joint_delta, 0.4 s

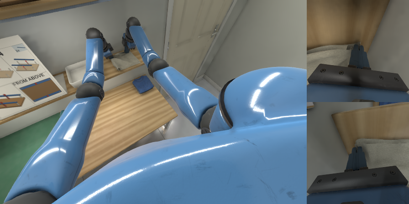R joints -2 67 41 15 -83 -98, 831 -137 372, 40 27 -88, -89 -12 -45, 3. L joints -17 67 41 0 -79 -68, 813 -12 373, 46 -15 -88, 89 12 45, 2. Torso joints 767. Base. Camera 89 -27 856, 45 -20 -87, -41 -91 0

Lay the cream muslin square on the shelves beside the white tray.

R500528443501524494512 L503524452505520498510 B500500500
